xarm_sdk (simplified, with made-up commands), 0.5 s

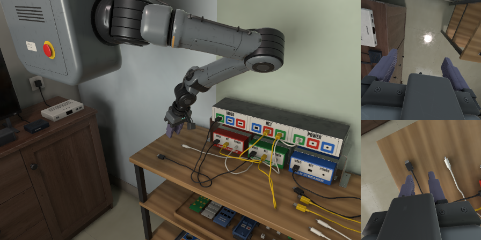R 297 -129 126, 8 40 -91, 98 -21 0, 32. L 360 370 359, 0 0 -100, 0 -100 0, 94. Base. Camera -471 -782 704, 69 55 -46, 60 -80 -5
right.set_servo_cartesian([296.5, -128.5, 125.9, -179.7, -24.1, 77.6])
right.set_gripper_position(287)
left.set_servo_cartesian([359.9, 369.6, 359.1, -180.0, 0.0, 0.0])
left.set_gripper_position(850)
base.move(0.0, 0.0, 0.0)

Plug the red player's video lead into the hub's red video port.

right.set_servo_cartesian([265.9, -100.5, 78.8, -179.8, -24.2, 96.6])
left.set_servo_cartesian([359.9, 369.7, 359.1, -180.0, 0.0, 0.0])
base.move(0.1, 0.0, 0.0)
